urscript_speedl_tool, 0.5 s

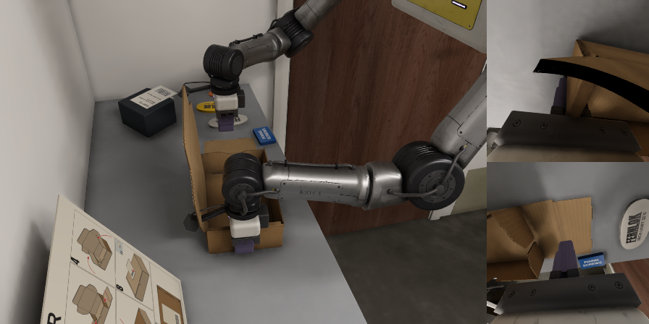R -53 605 909, -1 100 -4, -13 4 99, 0. L -9 670 573, 0 100 -1, -12 1 99, 9. Base. Camera 686, -1 62 78, 100 1 0

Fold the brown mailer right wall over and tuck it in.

speedl(in_tool([-0.015, 0.121, 0.060, -0.06, -0.03, 0.03]), a=5) # right
rq_move(255) # right
speedl(in_tool([0.000, 0.000, 0.000, 0.00, 0.00, 0.00]), a=5) # left
rq_move(254) # left
set_base([0.000, 0.000, 0.000])
